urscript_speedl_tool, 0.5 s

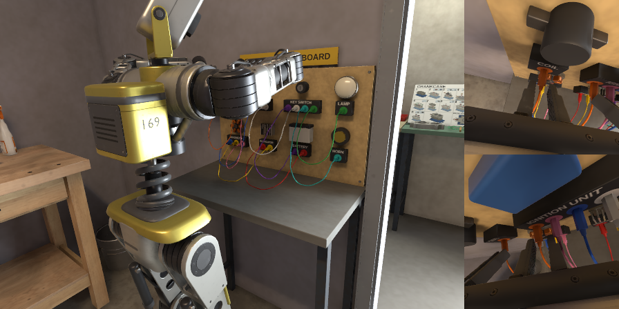R 37 159 1254, 5 72 70, 69 48 -55, 20. L -53 156 1323, 40 82 41, 79 -8 -61, 21. Base. Camera 461, -2 29 96, 100 5 0

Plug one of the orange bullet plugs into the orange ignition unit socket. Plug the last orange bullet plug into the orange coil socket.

speedl(in_tool([-0.114, 0.086, -0.157, -0.47, 0.04, -0.19]), a=5) # right
rq_move(207) # right
speedl(in_tool([-0.139, -0.001, -0.114, 0.15, 0.02, -0.06]), a=5) # left
rq_move(207) # left
set_base([0.000, 0.000, 0.000])
